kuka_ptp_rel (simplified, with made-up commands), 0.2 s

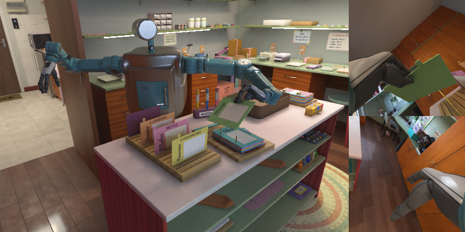R joints -36 83 80 113 87 -85 16, 432 -477 1049, 0 0 -100, 100 0 0, 96, tips 15 -12 123, 21 106 124, 4 106 125. L joints 103 83 -111 64 28 74 67, 533 486 1036, 61 -67 -42, -28 31 -91, 0, tips 15 -38 125, 21 -50 125, 4 -53 124. Torso joints 214. Base. Camera 1562 395 1385, -91 -17 -38, -17 99 -3

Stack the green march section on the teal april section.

L: PTP_REL {A1 -5.84, A2 0.67, A3 -1.84, A4 -3.18, A5 3.40, A6 7.63, A7 -4.23}
